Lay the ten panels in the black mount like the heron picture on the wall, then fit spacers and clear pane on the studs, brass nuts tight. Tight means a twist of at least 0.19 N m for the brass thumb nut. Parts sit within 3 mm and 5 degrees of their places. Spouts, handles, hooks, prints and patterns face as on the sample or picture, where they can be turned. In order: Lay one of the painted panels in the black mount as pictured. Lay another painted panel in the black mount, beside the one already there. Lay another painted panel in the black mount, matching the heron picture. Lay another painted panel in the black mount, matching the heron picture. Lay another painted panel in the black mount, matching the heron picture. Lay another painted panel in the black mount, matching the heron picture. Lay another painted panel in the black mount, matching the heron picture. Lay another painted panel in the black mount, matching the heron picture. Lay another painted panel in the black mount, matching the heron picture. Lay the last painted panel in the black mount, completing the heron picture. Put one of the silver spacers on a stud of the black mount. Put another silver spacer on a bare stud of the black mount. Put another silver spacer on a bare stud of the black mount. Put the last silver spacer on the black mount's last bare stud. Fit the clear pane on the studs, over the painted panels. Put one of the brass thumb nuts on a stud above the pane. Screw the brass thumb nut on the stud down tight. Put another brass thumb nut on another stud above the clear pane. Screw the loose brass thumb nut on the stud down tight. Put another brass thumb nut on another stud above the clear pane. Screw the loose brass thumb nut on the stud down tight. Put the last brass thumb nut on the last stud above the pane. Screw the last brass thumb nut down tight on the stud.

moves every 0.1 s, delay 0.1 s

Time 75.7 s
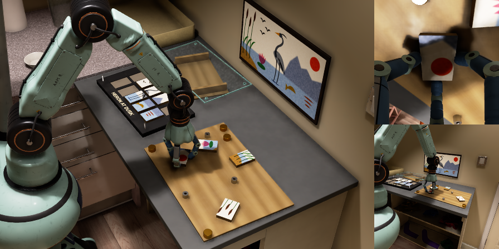C540 R494789551500600500575500434048t500468647i529519647m474515646e440659540

hold
Rt500508498i492492497
hold
hold
R500492500
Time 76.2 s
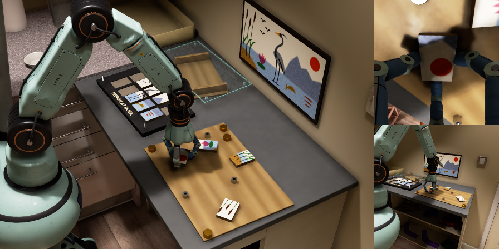C540 R494789551500600500575500434047t500468647i528518646m476514645e440659540

R500483501500499500500
R499471509500492500500i493491497
R499465518500482499500
R498476529500471499500
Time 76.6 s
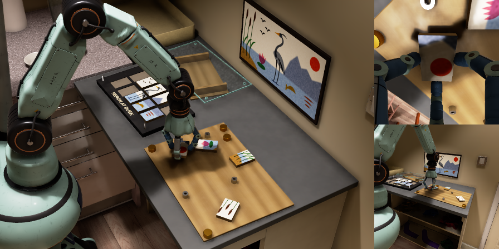C540 R493780554500600500581500441046t500468647i528518646m476514645e435657539

R498491537501462499500
R498499540502459499500
R497500540502459499500
R497500539502459500500
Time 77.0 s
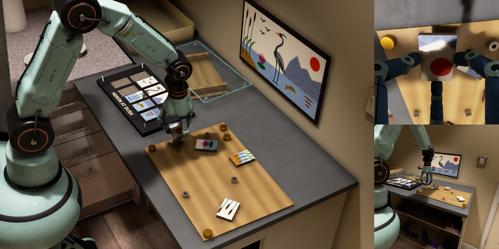C540 R492775572502600502600498501046t500468647i529517646m476514645e431655544

R497500540502459500500
R498501541502458500500
R498501540503459500500
R497500540503459501500i493491497m504499499
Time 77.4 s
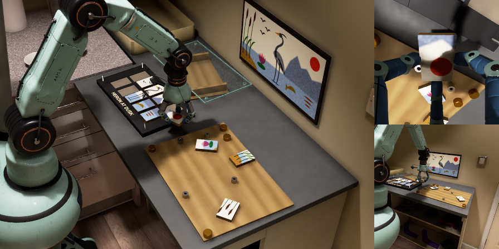C540 R491776587500600504585498553046t500468647i529517646m476514645e433658549

R497500540502458501500
R498500540502459501500
R498501541502459501500
R497506539502461501500
